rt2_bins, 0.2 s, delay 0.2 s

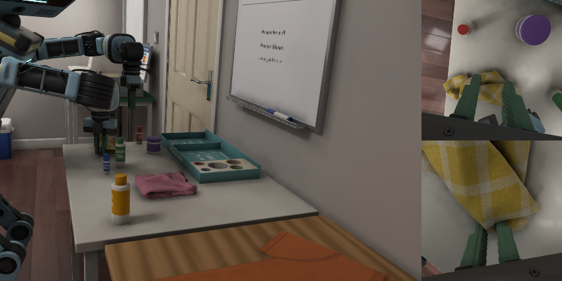R 403 -19 802, -1 1 -100, 95 -30 -1, 14. L 522 72 956, 1 -1 -100, 10 -99 1, 29. Base. Camera 390 -1451 1248, 28 92 -26, 96 -27 7

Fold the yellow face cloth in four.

0 130 128 128 128 128 128 238 128 128 128 128 128 128 188 128 128 128
